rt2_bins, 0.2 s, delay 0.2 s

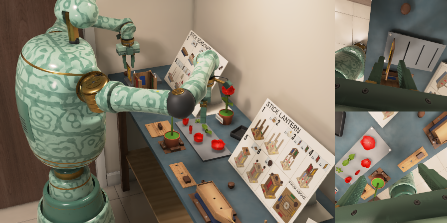R 460 -312 234, 0 0 -100, -58 -82 0, 110. L 487 437 112, 1 0 -100, 99 -14 1, 29. Base. Camera -393 -1575 1143, 41 75 -51, 88 -48 0

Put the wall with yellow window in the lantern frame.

0 128 128 128 128 128 128 0 128 128 128 128 128 128 187 128 128 128
